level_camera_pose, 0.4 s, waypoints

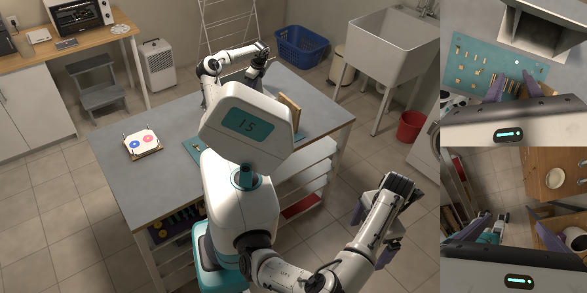R 382 893 473, 0 100 0, 18 0 -98, 128. L 114 1025 1384, -14 98 14, 53 -5 84, 50. Base. Camera 2132, -3 72 70, 100 4 0
R595723368500600500518500402128 L529756596486598514553495584050 B500500500

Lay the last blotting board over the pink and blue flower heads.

L553751594485596523575496566050
